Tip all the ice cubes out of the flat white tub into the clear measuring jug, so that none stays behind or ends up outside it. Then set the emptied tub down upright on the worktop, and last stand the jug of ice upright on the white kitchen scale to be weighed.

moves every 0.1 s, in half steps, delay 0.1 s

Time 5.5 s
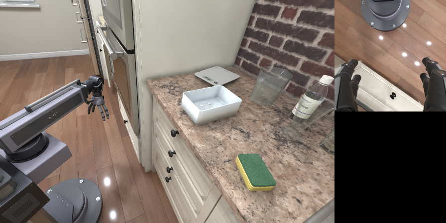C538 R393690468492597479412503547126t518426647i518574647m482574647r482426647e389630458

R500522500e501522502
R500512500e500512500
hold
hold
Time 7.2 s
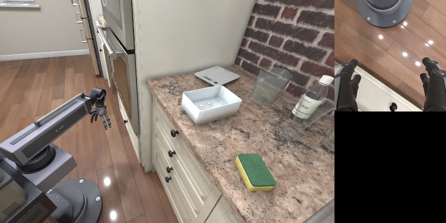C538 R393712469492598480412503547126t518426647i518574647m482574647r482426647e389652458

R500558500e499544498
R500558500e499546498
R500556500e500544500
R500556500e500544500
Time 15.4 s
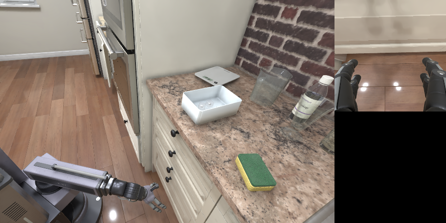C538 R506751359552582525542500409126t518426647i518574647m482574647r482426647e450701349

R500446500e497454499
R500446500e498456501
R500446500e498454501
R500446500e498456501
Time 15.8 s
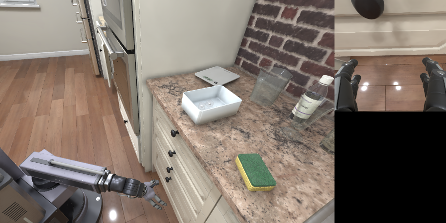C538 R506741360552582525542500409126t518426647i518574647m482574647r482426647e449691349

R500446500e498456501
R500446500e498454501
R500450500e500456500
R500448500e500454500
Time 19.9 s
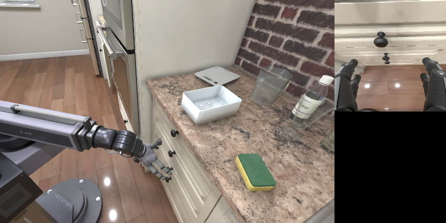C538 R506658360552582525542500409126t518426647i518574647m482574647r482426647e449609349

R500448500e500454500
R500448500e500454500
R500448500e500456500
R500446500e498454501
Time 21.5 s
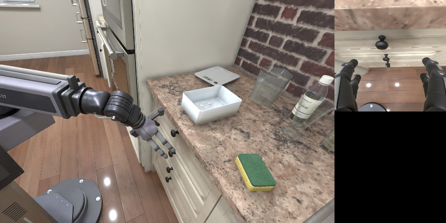C538 R506618360552582525542500409126t518426647i518574647m482574647r482426647e449569349

R500448500e500454500
R500446500e500454500
R500448500e500456500
R500450500e500456500
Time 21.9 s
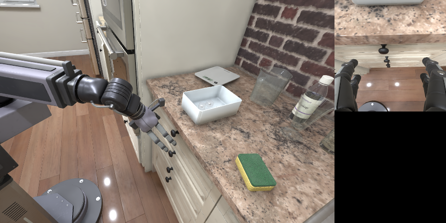C538 R506607360552582524542500409126t518426647i518574647m482574647r482426647e449557349

R500456500e504456501
R500462500e507458502
R500472500e503468501
R500482500e502480499
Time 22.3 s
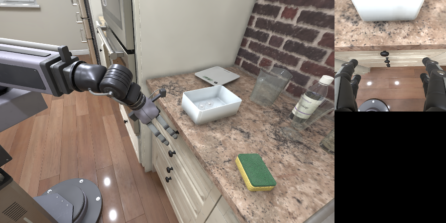C538 R506599359551583524542500409126t518426647i518574647m482574647r482426647e450548349

R500490500e500490500
hold
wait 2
Rt500499499i500501499m500501499r500499499
Rt500493496i500507496m500507496r500492496
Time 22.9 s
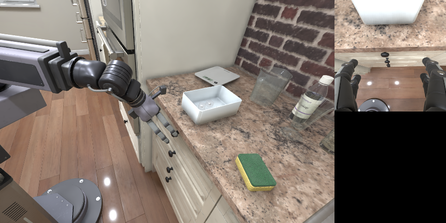C538 R506598359551583524542500409126t518426647i518574647m482574647r482426647e450547349

Rt500483490i500517491m500517491r500483491
Rt500478484i500524485m500524485r500476485
Rt500480485i500521486m500522486r500479486
Rt500489490i500513490m500513490r500487490
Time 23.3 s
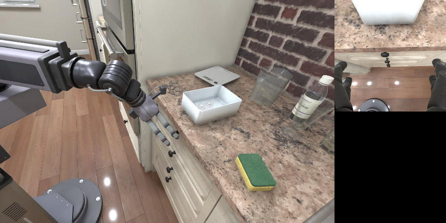C538 R506598359551583524542500409126t518406634i518593636m482593636r482407636e450547349

hold
hold
Ri500501499m500501499
R503498501t500501501i500499501m500499501r500501501
R509494503501500497500t500504503i500493505m500494505r500506505
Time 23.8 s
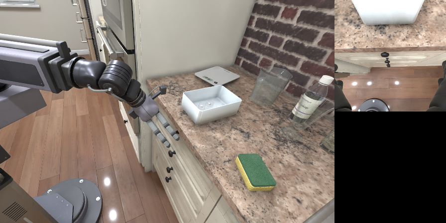C538 R506598359551583524542500409126t518399627i518601629m482601629r482398629e450547349

R520488508503500491500t500501501i500499501m500499501r500501501
R535480516508500485500t500504503i500493505m500493505r500507505
R546474523508500480500t500500499i500502498m500502498r500499498
R553472525510500480500t500499499m500502498r500498498
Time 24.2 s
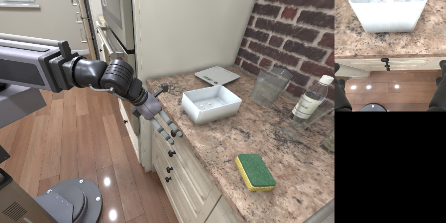C538 R510595361556579526542500409126t518402629i518598632m482598632r482402632e452547350

R555470526510500480500i500504497
R555470526509500482500t500499500
R547476522508500485500
R533484516505500490500
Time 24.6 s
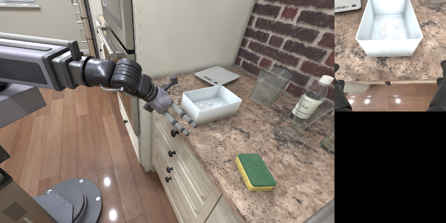C538 R522589367566569531542500409126t518401628i518600630m482600630r482400630e457547352

R520490510502500493500
hold
R503498501
R500500500502500499500
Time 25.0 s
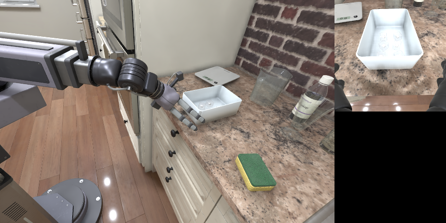C538 R527586369569565532542500409126t518401629i518600630m482600630r482400630e460547353

hold
hold
R512500504t500504503i500495503m500495503r500505503
R525498511t500510508i500489507m500489507r500511507
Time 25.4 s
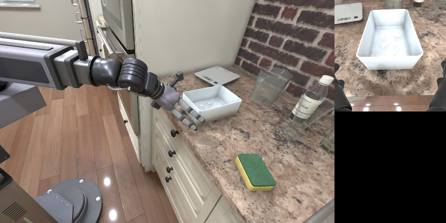C538 R527586370569564532542500409126t518401629i518600630m482600630r482400630e461547353

R539498516501500497500t500512509i500487508m500487508r500513508
R544496519t500512509i500489508m500488508r500512508
R537496517501500497500t500511508i500490507m500490507r500510507
R525498513t500509507i500487508m500488508r500512508
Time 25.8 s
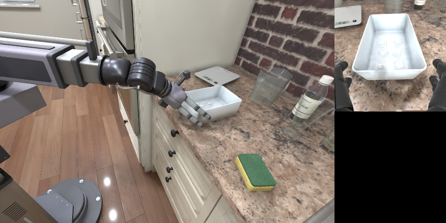C538 R534586372570564533542500409126t518413638i518588638m482587638r482413638e467547355

Rt500509505i500486506m500488506r500512506
Rt500509503i500487504m500487504r500513504
R500500500t500509502i500493502m500499500r500499500
Rt500499499i500492503m500495502r500505502
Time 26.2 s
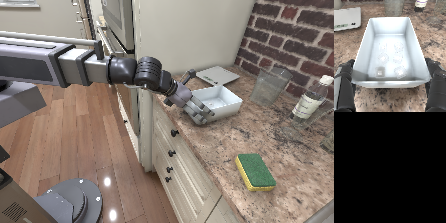C538 R538585374570563533542500409126t518426646i518573646m482574645r482425645e470547356

Rt500505502i500479506m500481506r500520507
Rt500514504i500466506m500466507r500536508
Rt500519505i500465506m500468507r500538508
Ri500467505m500472506r500536507
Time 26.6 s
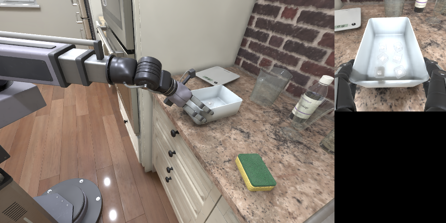C538 R538585374570563533542500409126t519427646i518569647m482570647r482427646e470547356

Ri500467505r500534507
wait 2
R502494499
R502484499e499484498
R502468499e499470498
R498456501e497460499
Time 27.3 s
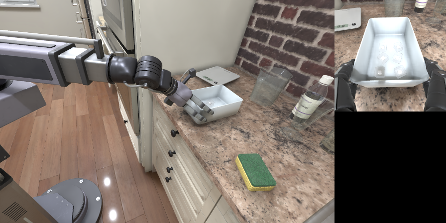C538 R538584374570563533542500409126t519427646i518569647m482570647r482427646e470545356

R498446501e493456498
R500438500e492454496
R499438498e492454496
R499446498e497456499
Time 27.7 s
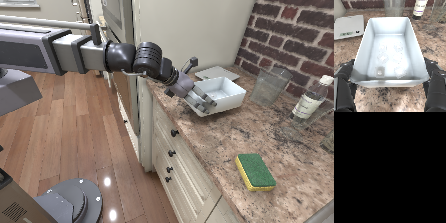C538 R538574374571562533542500409126t519427646i518569647m482570647r482427646e469536356

R500446500499500503500e497456499
R500446500e498456501
R498448501t499518505e498456501
R500448500e498456501
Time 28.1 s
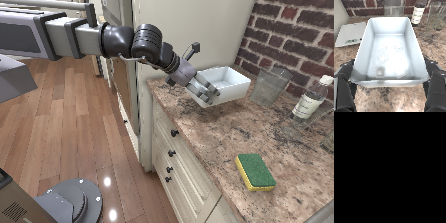C538 R538564374571561534542500409126t519427646i518569647m482570647r482427646e469526356

R500446500e497456499
R500446500e497456499
R500448500e498456501
R500448500e498454501
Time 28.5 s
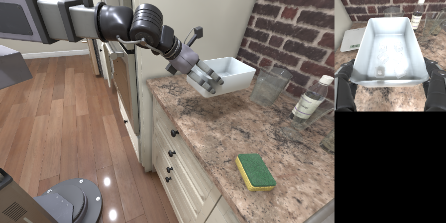C538 R538554374571561534542500409126t519427646i518569647m482570647r482427646e469516356

R500448500e497456499
R498452501e500454500
R498462501e503458501
R500478500t499519505i501467505m501473506r501534507e503474501
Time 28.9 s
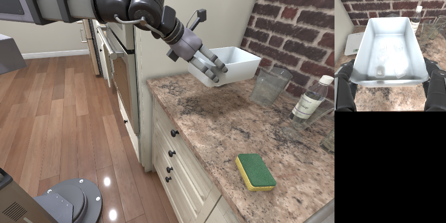C538 R538544374571562533542500409126t519427646i518569647m482570647r482427646e469506356

Re502490499
hold
hold
hold
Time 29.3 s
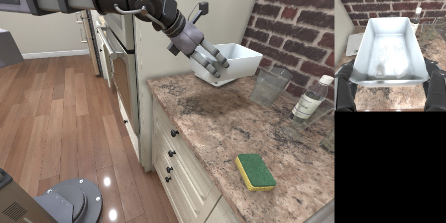C538 R538542374570563533542500409126t518427646i518569647m482570647r482427646e470503356

R499502503501498502500
R500506506502498506500
R500514513502498512500
R499522517503498520500
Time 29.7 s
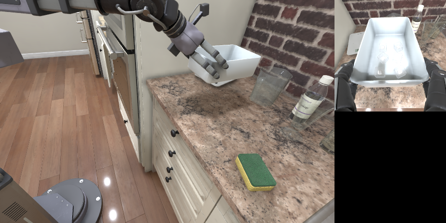C538 R538543375568565534543502410126t518427646i518569647m482570647r482427646e471503356

R498528520504496524500
R496526520504496524500
R500522519503496520500
R504516520501496516500
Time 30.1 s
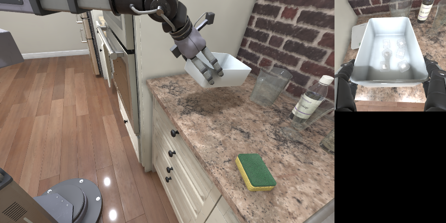C538 R537549379555575537544512411126t518427646i518569647m482570647r482427646e477503358

R511512520501494515500
R514510523502494512500
R518504528511500513500
R518500534518506517500
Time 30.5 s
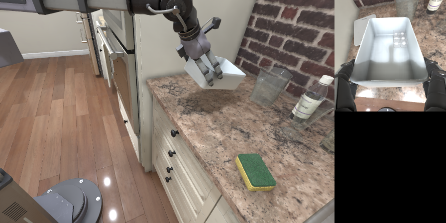C538 R539552384546579540546518413126t518427646i518569647m482570647r482427646e485503360

R519494538523512520500t499520505i501468505m501474506r501534507
R520488542527516518500
R525482542530518515500
R529476543532518514500
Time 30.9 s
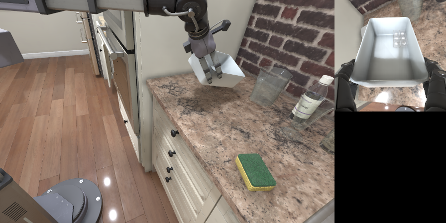C538 R543550393539577550533539414126t518428646i518570647m482571647r482428646e494503362

R536472543532516513500
R540470544534516512500
R546466544534516512500
R550464542533516510500
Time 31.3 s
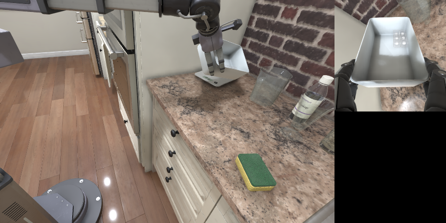C538 R551545402538568563518561423126t518428646i518570647m482571647r482428646e502503364

R555462538532516508500
R558460535533518510500
R563460530533518510500
R563462525531518511500
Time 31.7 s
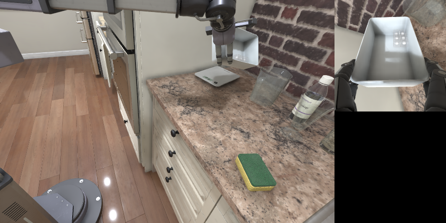C538 R563537411542555572503578438126t518428646i518570647m482571647r482428646e512503366

R566466522530518513500
R563470519529516516500
R558474514523514513500
R546480510518512511500
